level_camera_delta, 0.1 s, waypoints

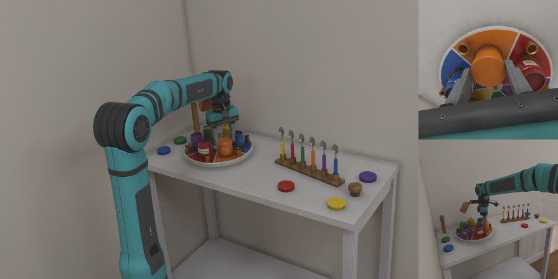R -23 750 1596, 0 100 0, -92 1 -39, 54. Base. Camera 1690, -5 42 91, 99 11 0

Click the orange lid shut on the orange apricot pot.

R500502500500500501513 B500500500
